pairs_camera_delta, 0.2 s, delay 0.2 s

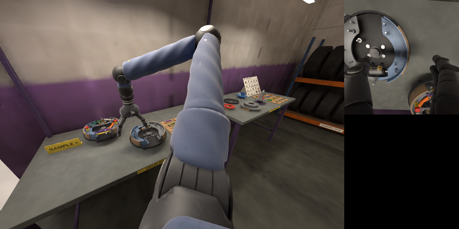R -259 95 762, 0 89 45, -87 22 -45, 152, tips 0 -91 177, 15 90 178, -15 90 178. Base. Head -76 27. Camera 577, 0 -89 -46

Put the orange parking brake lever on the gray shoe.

position x=+8 y=-19 z=-5 rotation rx=+0.2 ry=-0.4 rz=-0.3 grip=-19 thumb thumb_x=+0 thumb_y=+13 thumb_z=-1 index index_x=+0 index_y=-13 index_z=+0 middle middle_x=+0 middle_y=-13 middle_z=+0 | base forward=+0 left=+0 turn_left=+0.0
